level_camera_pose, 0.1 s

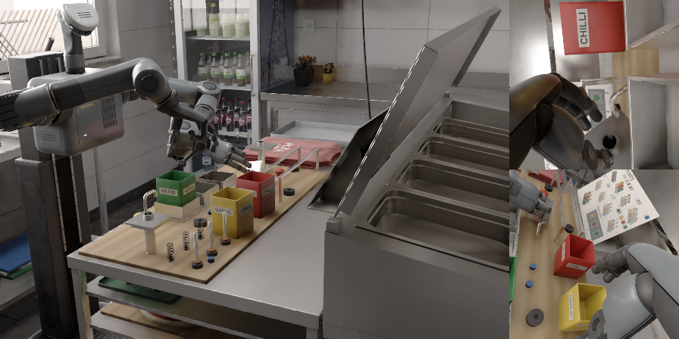R -173 404 1436, 0 100 1, 87 -1 49, 96, tips 17 -10 123, 29 104 124, 6 105 125, -13 40 66. L -50 560 1759, 74 58 33, -51 16 85, 36, tips 17 -21 124, 26 -73 125, 6 -73 125, -13 -40 67. Base. Camera 649, -1 31 95, 100 2 0
R457601609500600501587499549096t500500500i500500500m500500500r500500500 L487640690574558533449516585036t500500500i500500500m500500500r500500500 B500500500

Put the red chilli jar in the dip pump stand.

Rr500500499 L488641690574558533449516585036r500500499
